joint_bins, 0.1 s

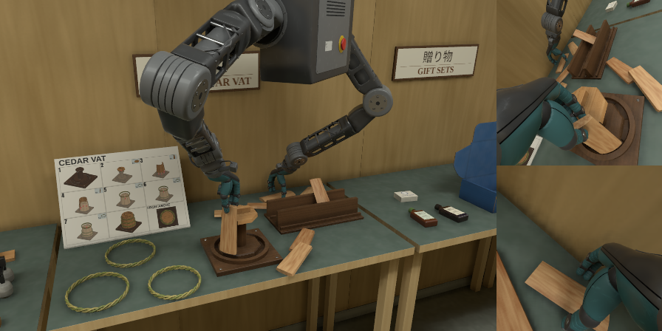R joints -41 13 -9 99 -40 -36 75, 218 -297 25, 0 0 -100, 87 -50 0, 69, tips 15 5 125, 23 89 125, 6 89 125, -10 41 66. L joints -31 73 -38 132 43 -30 -36, 130 209 184, -1 8 -100, -10 99 8, 7, tips 15 -37 123, 24 -59 125, 6 -59 124, -10 -43 56. Torso joints 746. Base. Camera -464 1096 692, 48 -81 -33, -86 -51 -1

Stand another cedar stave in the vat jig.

128 128 128 128 128 128 128 183 128 128 128 128 128 128 128 128 128 128 128 128 129 127 128 127 128 128 127 0 128 128 128 128 128 128 128 128 128 128 128 128 128 128 128 128
